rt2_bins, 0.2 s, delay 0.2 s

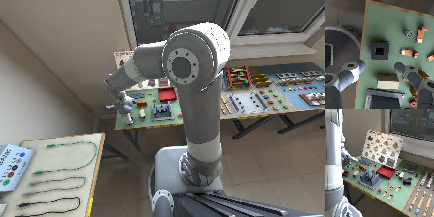R 388 348 80, 1 0 -100, 98 20 1, 58, tips 0 -42 176, 30 124 157, 0 40 178, -30 125 157. Base. Head -3 56. Camera 12 153 703, 56 -3 -83, -6 -100 0

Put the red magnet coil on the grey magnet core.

0 128 128 128 128 128 128 156 128 128 128 128 128 128 128 128 128 128 128 128 128 128 128 128 128
